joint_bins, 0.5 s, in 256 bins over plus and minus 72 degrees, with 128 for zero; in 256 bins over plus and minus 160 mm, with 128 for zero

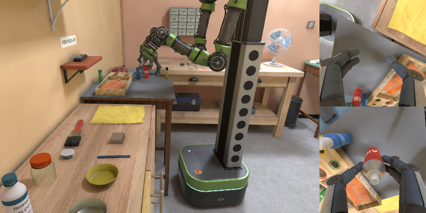R joints -8 1 115 156 83 34, 508 -204 959, 0 0 -100, -87 50 0, 37, tips 0 -27 144, 12 27 146, -12 27 146. L joints -21 3 116 -21 -84 -151, 500 101 973, 0 0 -100, 98 22 0, 59, tips 0 39 145, 12 -38 146, -12 -38 146. Torso joints 699. Base. Camera 596 1343 1280, -12 -92 -38, -99 12 2

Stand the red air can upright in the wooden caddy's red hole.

137 160 89 131 121 126 45 128 127 128 128 128 128 128 128 128 128 128 128 128 128 128 121 128 128 128 128 128 128 128 128 128 128 128 128 128
